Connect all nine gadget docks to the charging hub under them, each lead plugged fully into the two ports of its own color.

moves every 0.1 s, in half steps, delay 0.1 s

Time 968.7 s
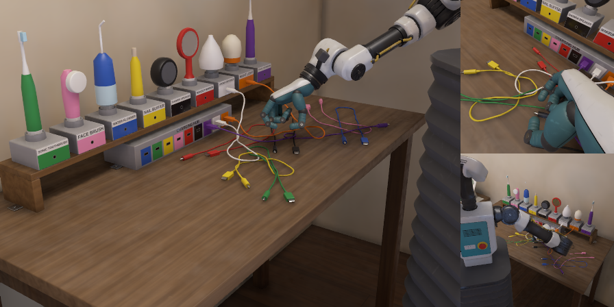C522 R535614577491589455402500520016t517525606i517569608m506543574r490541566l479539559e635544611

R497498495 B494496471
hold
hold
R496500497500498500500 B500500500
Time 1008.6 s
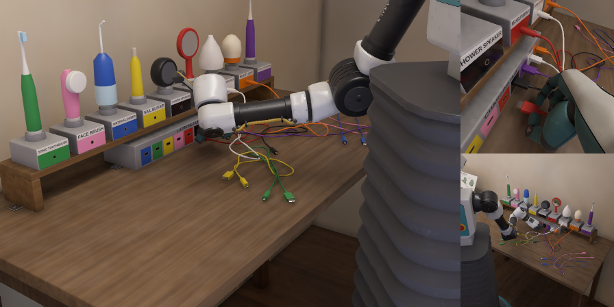C522 R485624585466590527556497583005t519531608i519558610m507545561r490544555l478543550e566575533

Rt500510493i503486491
Rr500500501
hold
Rl501500500
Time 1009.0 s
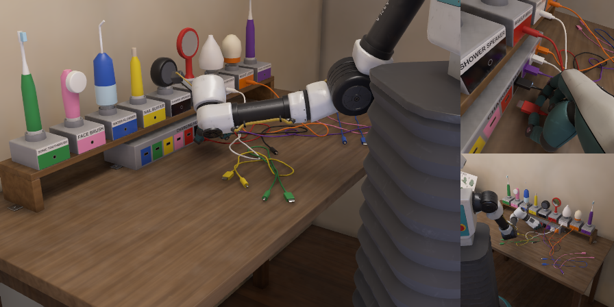C522 R484624586466590527556497583005t519531608i518558610m507545563r490544556l478542551e565575533

hold
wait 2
R493492504501502497500
R483488507500506493500
R479488508502506492500
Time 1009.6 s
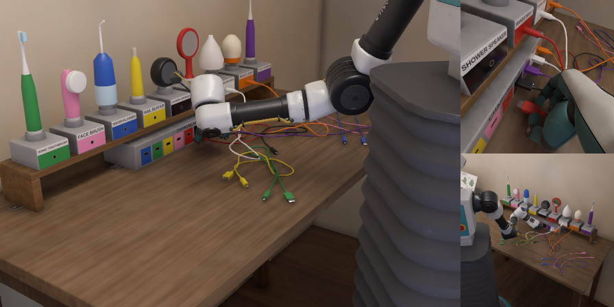C522 R484623586467590527557496582005t519531608i518558610m507545563r490544556l478542551e564574533

R482492506501504495500
R490494506501502497500
R496494505
R497496502
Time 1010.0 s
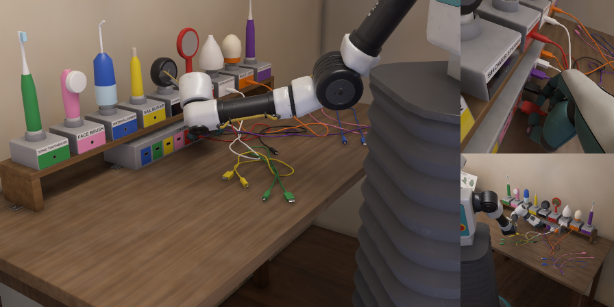C522 R480623588471592528559493581005t519531608i518558610m507545563r490544556l478542551e556571532

R497496502
hold
Rt500512493i504483490
Rt500515491i504481488
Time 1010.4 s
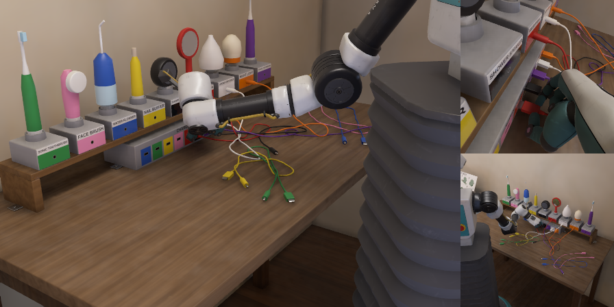C522 R480623588471592528559493581005t519531608i518558610m507545563r490544556l478542551e556571532

Rt501517490i505480486
Rt501519488i505478484
R496496500t502527481i507472476r500499500
R492496502t503529479i508470473
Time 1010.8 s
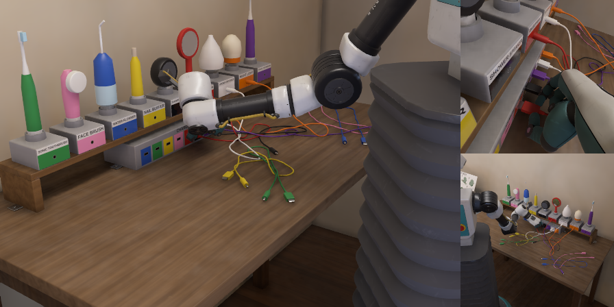C522 R480623589471592529559493581005t519531608i518558610m507545563r490544556l478542551e555571532

R491496505
R490496506
R490498506
hold
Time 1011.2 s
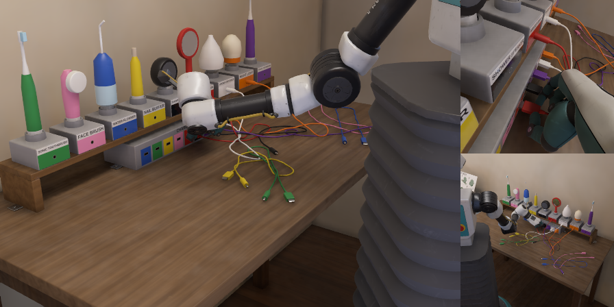C522 R480623589472592529559493580005t518532608i518559610m507545563r490543556l478542551e555570532

hold
R495496503t503522486i506474481
R497496502t501508496i502490495
R497496499t500499500i500501500
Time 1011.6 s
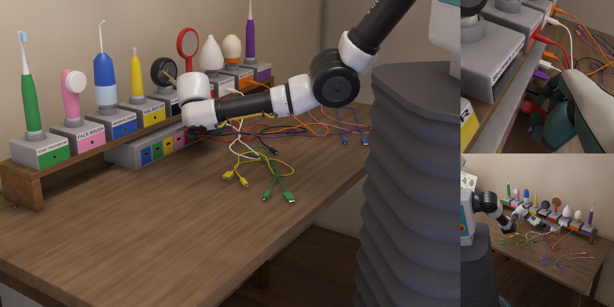C522 R480623589471591529559493580005t517533608i518559610m507545563r490543556l478542551e554570532

R499496498t500496500i499503500
R502496496t500494500i499505499
R506496494t500493501i499507498m500499505r500498504l500498504
R508498493498500501500t501498499i500505498m500498507r500499504l500499503
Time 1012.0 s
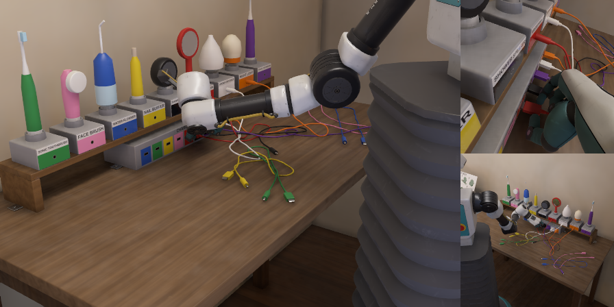C522 R479623589471591529559493581011t517528607i517563610m507545563r490543556l478542551e555570532

R511498491498500504500t500501499i500502499m500498507r500498507l501498506
R515500489494498506500t500503499i500499500m500499507l501499503
R516500488491496508500i500498500r500500504l500500502
R513500490r500500502l500500502
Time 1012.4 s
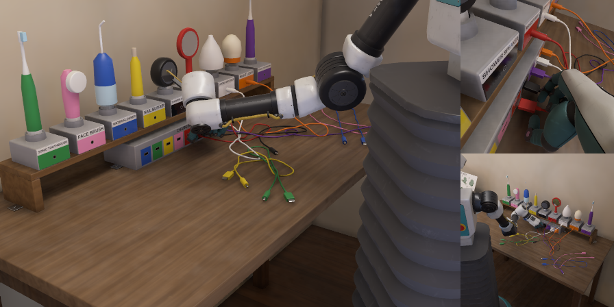C522 R482623587468591525558499582011t517528607i517566608m507543573r490540563l478539556e560573533

R506498494498500504500r500500502
R501496497m500501501r500500502
Rr500500502l501500502
hold
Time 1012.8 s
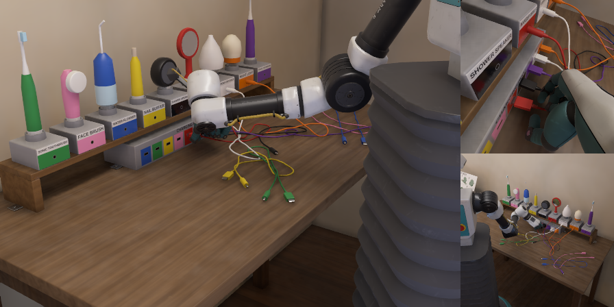C522 R482624587466591523558500582010t517529607i517565608m507543574r490541565l478539558e561573534

R502498499
R504498502
R504498502t501505500i501494500
R504498502
Rt500504500i501494500
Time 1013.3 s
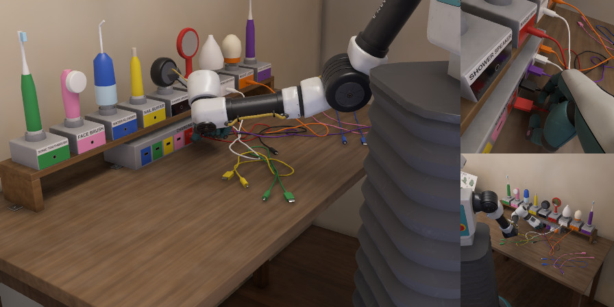C522 R482624587466591524558500582010t517529607i518564608m507544574r490541566l479539559e562573534

Rt500502499i501494499
Ri501494500
Rt500498500i501495500
R500496500t500496500i500495500
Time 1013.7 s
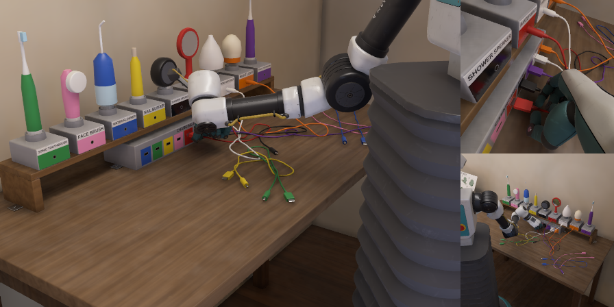C522 R483624587466591523558500582001t518534606i519556608m507544574r490541566l479539559e562573534

R498496501t500502499i500498498r500500499
R496496500t500507498i500496497m500500497r500500497l500500498
R496496500t501511496i502494495
R496496500t501508497i501494497m500500497r500500497l501500497
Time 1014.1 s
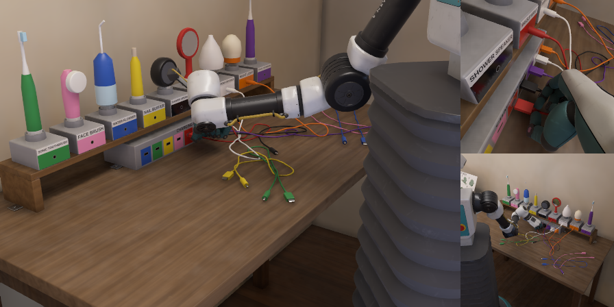C522 R482624588466591523558500582000t518534606i519552607m507544574r490541565l479539559e561573534

Rt501508496i501493496m500500497r500500497
Rt501508496i501492496m500500497r500500497l501501498
Ri502492496m500500497r500500497l500500498
Rt501508496i501491495m500500497r500500497l500500498
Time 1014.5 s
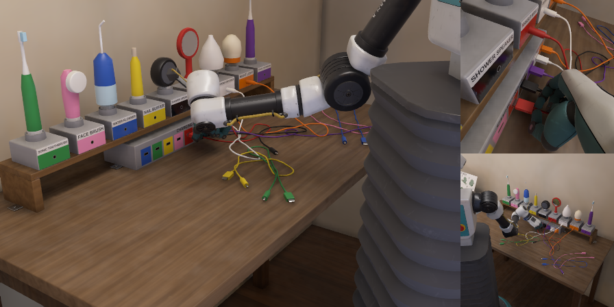C522 R483624588467591524558500581000t518537606i522553608m507544569r490540561l479540556e561573534

Rm500500497l500500498
R488492500501498502500i497493496m500500497r500501497l500501498
Rt502507497i501491495m500500497l500501498
hold
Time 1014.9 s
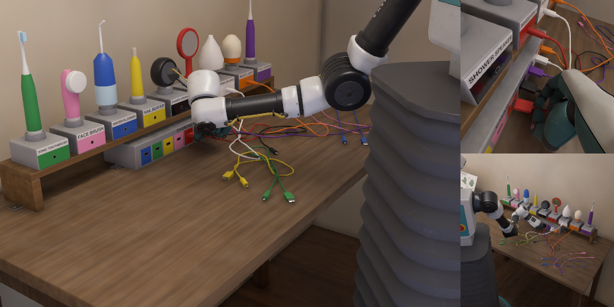C522 R482624588466591524558500581000t516538604i520552607m507544566r490541559l479540553e561573534

R492498498t503510495i500489493m500501498r499501498l500501498
R494502497t503511495i502488493
R491502496
R487498501r500502499
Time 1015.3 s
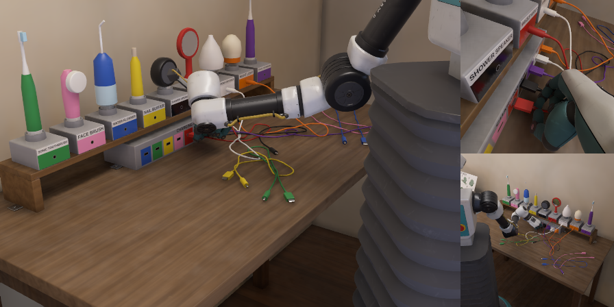C522 R482624588466591524558500582000t516538604i519552607m507545563r490542556l478541551e561573534

R486496504
hold
hold
hold
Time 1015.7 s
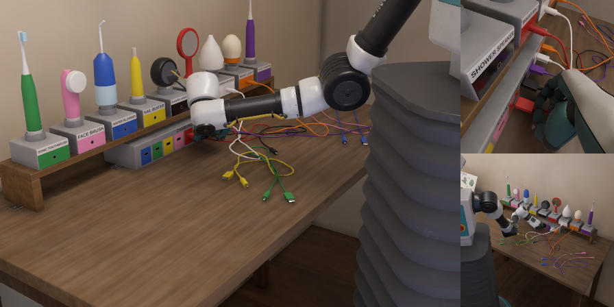C522 R482625588466591524558500581000t515538604i520552608m507545563r490543556l478542551e560572534

R486494504t505514493i503485490
R482492506t505515492i503485489
R481490507
R479490508
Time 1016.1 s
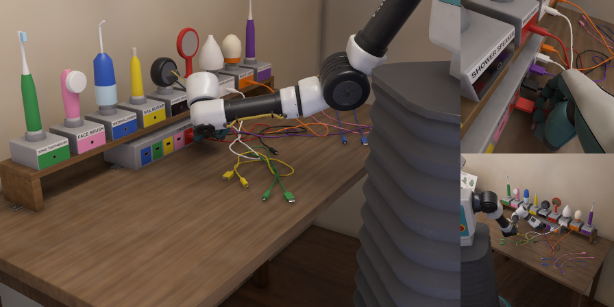C522 R482625588466591524558500581000t515538604i519552607m507545563r490543555l478542551e559572534

hold
hold
R490492503i503485490
R492494502t504510495i502490493m500500502r500499502l500499501
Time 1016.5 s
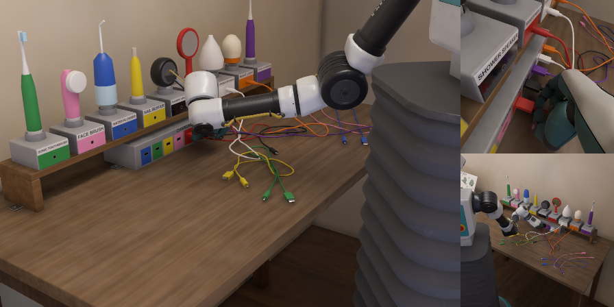C522 R481625588466591524558500582000t515538604i519552607m507545563r490543555l478542551e559572534

R496494500t503502499i500501498m500499503r500498506l501498506
R499494498t503496502i499508501m499500508r500499506l501498505
R502492499t503495502i499509500m500498509r500498508l500499504
R507488496t503495502i499508501m500499507
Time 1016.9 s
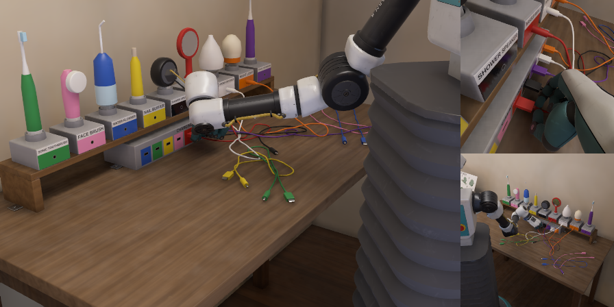C522 R481624588466591524558500582000t517535606i519558607m506544570r490541562l479539556e560572534

R516474488t501497501i499506501l500500502
R526458481i499501500m500500502
R540440473500492500500i500499500r500500501
R553434467500480500500t499494500i499504500l500500502
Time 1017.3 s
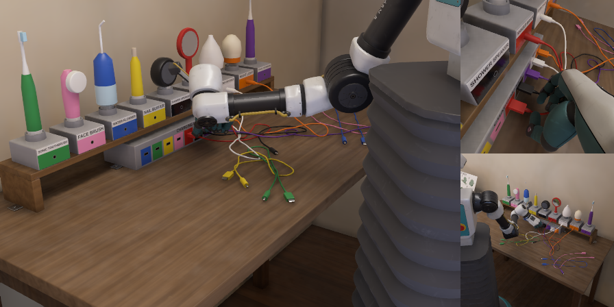C522 R484619586466591523557500582005t518533607i518563608m507543574r490540566l478539558e563574535

R555448471501462502500
R547472477501448502500t499496500
R538488482501442502500l501500501
R533494485501440502500
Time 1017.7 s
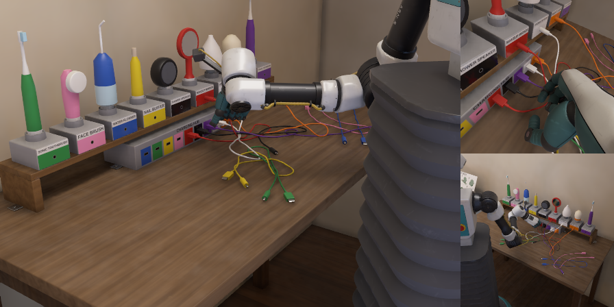C522 R494610580460591513532500595012t517527607i517567608m507543575r490540566l478539559e582577541

R531494486499442503500
R529494486498446501500
R523494487500456500500
R516496488500468500500
